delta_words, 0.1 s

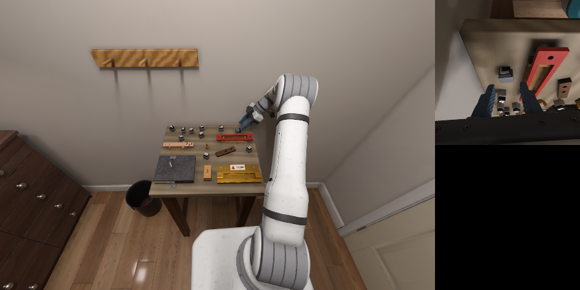R 139 623 705, -59 81 -4, 11 4 -99, 40. Camera 678, 0 75 66, 100 0 0

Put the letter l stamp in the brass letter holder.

R right 2 down 6 away 2 ccw 3 tipleft 2
